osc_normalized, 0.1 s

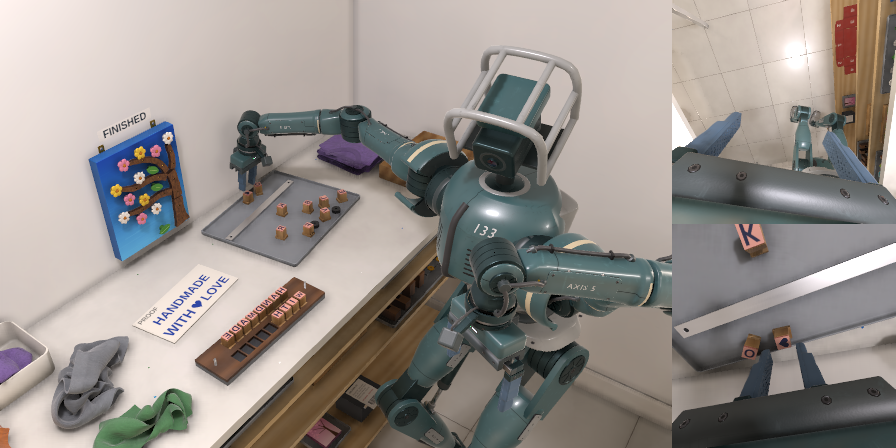R 310 -762 872, 8 -14 -99, 89 46 1, 33. L 369 348 1164, 0 0 -100, 0 -100 0, 110. Base. Camera 866 832 1927, -38 -71 -59, -88 48 -1

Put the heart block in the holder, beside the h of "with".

[0.000, 0.000, 0.000, 0.000, 0.000, 0.000, 0.40, 0.000, 0.000, 0.000, 0.000, 0.000, 0.000, -1.00, 0.000, 0.000, 0.000]
